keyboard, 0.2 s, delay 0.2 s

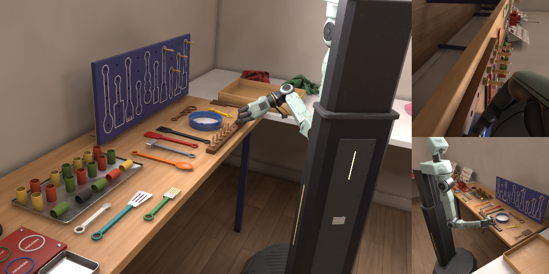R 198 699 1733, -72 56 41, -52 -3 -85, 3, tips 22 39 149, 21 70 150, 8 53 77, -13 51 68. Base. Camera 744, 2 42 91, 100 -5 0

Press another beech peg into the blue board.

> f3 x3
